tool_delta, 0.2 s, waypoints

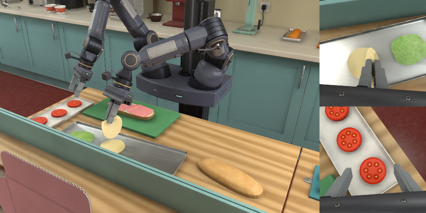R -388 570 1252, -42 87 -25, -51 0 86, 77. L -179 537 937, -35 85 -39, -71 3 71, 4. Base. Camera 642, 0 46 89, 100 -1 0

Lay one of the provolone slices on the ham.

R500500500 L502502495500500500502
